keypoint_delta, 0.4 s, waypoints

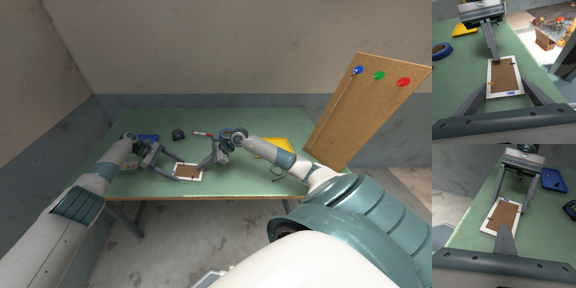R -83 612 472, -71 70 -8, -11 0 99, 0. L -188 624 468, 76 65 -9, -11 0 -99, 99. Camera 1493, 0 69 72, 100 0 0

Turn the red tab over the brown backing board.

R504490499500500498500500498 L500500499504500522498500479
